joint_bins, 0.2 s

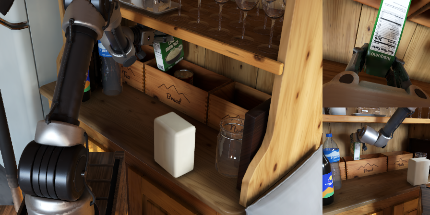R joints -79 40 100 -133 50 152, 500 705 288, 70 69 -16, -70 71 1, 47. Camera 509 -822 868, -1 86 -51, 100 1 0

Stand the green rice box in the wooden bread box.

129 133 120 130 114 131 77
